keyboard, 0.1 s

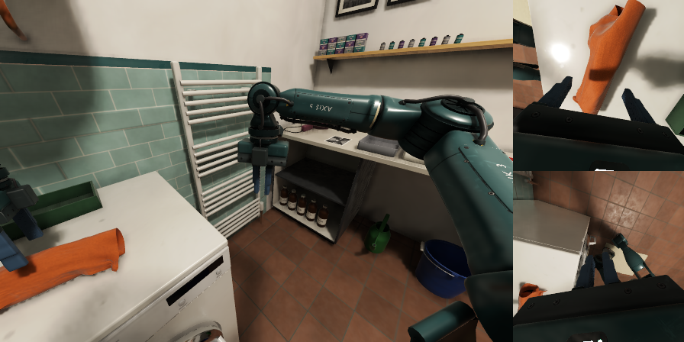R 14 244 360, -2 100 -10, 97 -1 -26, 16. L -449 286 223, 10 99 -12, -65 15 75, 92. Base. Camera 386, 0 47 88, 100 0 0

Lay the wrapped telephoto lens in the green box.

L> a3 s4 q1 B 0 0 -0.6
